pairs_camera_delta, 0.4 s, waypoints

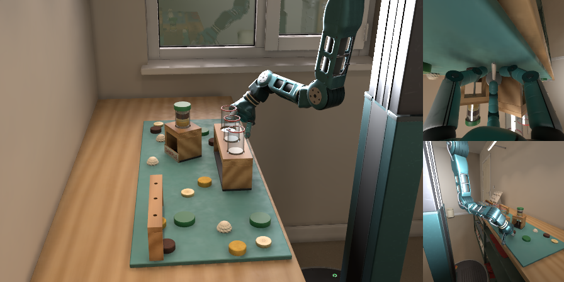R 59 -8 1680, -45 84 -31, 52 -3 -85, 27, tips 0 -22 152, 19 11 152, -19 11 152. Base. Camera 703, 0 -92 -40

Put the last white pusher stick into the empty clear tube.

position x=+0 y=+1 z=+0 rotation rx=+0.1 ry=+0.1 rz=+0.0 grip=-6 thumb thumb_x=+0 thumb_y=+5 thumb_z=+0 index index_x=-3 index_y=-3 index_z=+0 middle middle_x=+5 middle_y=-3 middle_z=+0 | base forward=+0 left=+0 turn_left=+0.0
